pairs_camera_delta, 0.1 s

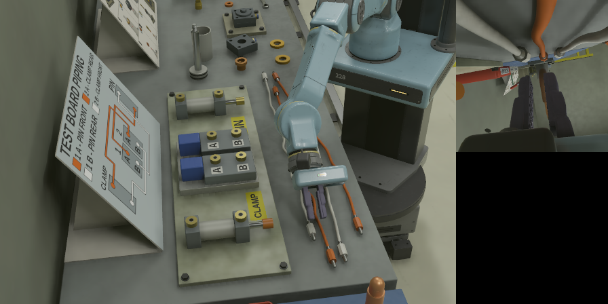R 167 120 1216, 13 95 -29, 99 -11 8, 13. Base. Camera 909, -5 -78 -63

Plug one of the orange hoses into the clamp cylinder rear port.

position x=+3 y=+3 z=-2 | base forward=+0 left=+0 turn_left=+0.0
